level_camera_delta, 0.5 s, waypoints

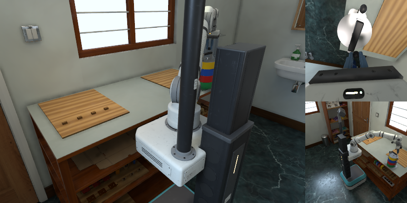R 409 249 1414, 7 99 15, -89 -1 46, 18. Base. Camera 541, 0 43 90, 100 1 0

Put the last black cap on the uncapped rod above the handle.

R538521509500506499492 B500500500
